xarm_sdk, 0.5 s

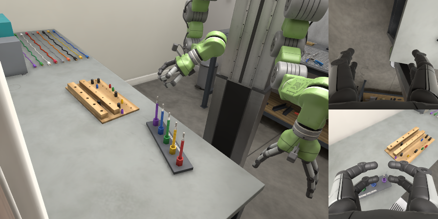R 374 -165 245, 52 -57 -64, -74 -68 0, 20, tips 18 -18 130, 18 18 130, -18 18 131, -18 -18 131. L 452 376 176, 0 0 -100, 0 -100 0, 126, tips 18 74 147, 18 -74 147, -18 -74 147, -18 74 147. Base. Camera 1054 394 670, -67 -51 -54, -65 76 8
right.set_servo_cartesian([374.0, -164.8, 244.8, 179.9, -50.5, -47.3])
right.set_gripper_position(133)
right.move_thumb(17.9, -18.1, 130.2)
right.move_index(18.4, 17.7, 130.5)
right.move_middle(-18.4, 17.8, 130.7)
right.move_ring(-18.4, -17.7, 130.8)
left.set_servo_cartesian([451.8, 376.3, 176.4, -180.0, 0.1, 0.0])
left.set_gripper_position(850)
left.move_thumb(18.4, 74.0, 146.6)
left.move_index(18.4, -74.1, 146.5)
left.move_middle(-18.4, -74.1, 146.5)
left.move_ring(-18.4, 74.1, 146.5)
base.move(0.0, 0.0, 0.0)

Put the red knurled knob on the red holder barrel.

right.set_servo_cartesian([374.6, -161.5, 249.1, 179.7, -33.7, -55.4])
right.set_gripper_position(134)
right.move_thumb(17.9, -18.0, 130.2)
right.move_index(18.4, 18.3, 130.4)
right.move_middle(-18.4, 17.5, 130.5)
right.move_ring(-18.4, -18.4, 130.6)
left.set_servo_cartesian([451.8, 376.2, 176.4, -180.0, 0.1, 0.0])
base.move(-0.2, -0.1, 0.0)
